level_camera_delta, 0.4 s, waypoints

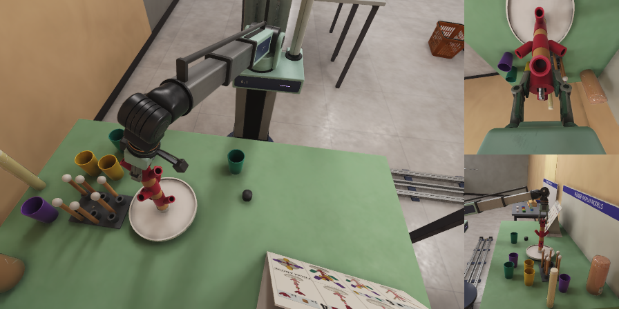R -228 522 318, -33 94 10, -29 0 -96, 39. Base. Camera 815, 2 82 58, 100 -2 0

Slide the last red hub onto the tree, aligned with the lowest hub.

R500501500500500500516 B500500500
